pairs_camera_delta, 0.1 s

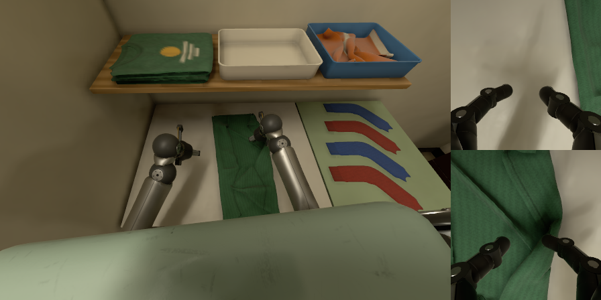R 175 -58 789, 5 14 99, 97 -23 -2, 36, tips 0 -28 145, 23 102 129, 0 26 146, -23 103 129. L -165 15 687, 2 11 99, 100 6 -3, 31, tips 0 25 145, 23 -103 129, 0 -23 146, -23 -102 129. Base. Head -6 59. Camera 1486, 0 -52 -86

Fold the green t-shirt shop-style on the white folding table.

R: position x=+1 y=-12 z=+9 rotation rx=+0.9 ry=+0.1 rz=+1.1 grip=-17 thumb thumb_x=+0 thumb_y=+10 thumb_z=-3 index index_x=+0 index_y=-4 index_z=+3 middle middle_x=+0 middle_y=-15 middle_z=-4 ring ring_x=+0 ring_y=-3 ring_z=+2 | L: position x=+3 y=-15 z=+15 rotation rx=+2.4 ry=-1.2 rz=-1.0 grip=+4 thumb thumb_x=+0 thumb_y=+2 thumb_z=+0 index index_x=+0 index_y=+0 index_z=+0 middle middle_x=+0 middle_y=-2 middle_z=+0 ring ring_x=+0 ring_y=+0 ring_z=+0 | base forward=+0 left=+0 turn_left=+0.0
